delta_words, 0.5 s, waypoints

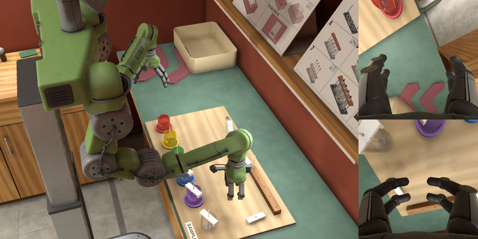R 179 1202 996, 0 100 1, -4 -1 100, 33, tips 19 -24 131, 18 24 130, -18 24 130, -18 -24 131. L -151 1139 1611, 0 100 0, -97 0 22, 126, tips 18 74 147, 18 -74 146, -18 -74 147, -18 74 147. Base. Camera 1301, -1 65 76, 100 2 0

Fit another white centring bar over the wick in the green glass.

R right 79 down 38 near 60 ccw 20 close 1t500500500i500500500m500500500r500500500 L right 0 tipaway 0t500500500i500500500m500500500r500500500 B500500500
